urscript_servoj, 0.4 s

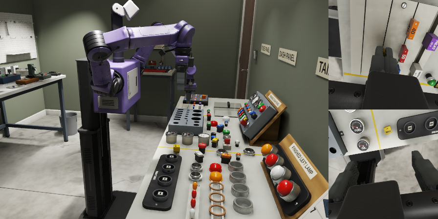R joints 168 51 32 103 -9 -117 70, 431 -311 304, 0 0 -100, 0 -100 0, 94. L joints 155 3 -18 121 19 -40 76, 414 356 60, 0 0 -100, 100 0 0, 4. Torso joints 710. Base. Camera 535 -1384 520, -16 94 -29, 99 17 1
servoj([2.9400, 0.8822, 0.5662, 1.7986, -0.1617, -2.0425, 1.2181]) # right
rq_move(0) # right
servoj([2.7109, 0.0507, -0.3157, 2.1117, 0.3321, -0.7067, 1.3224]) # left
rq_move(244) # left
set_torso([0.710])
set_base([0.000, 0.000, 0.0000])

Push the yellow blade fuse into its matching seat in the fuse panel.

servoj([2.7550, 0.1969, -0.5149, 1.9741, 0.2639, -0.8599, 1.2216]) # left
rq_move(255) # left
set_base([0.000, 0.000, -0.0003])
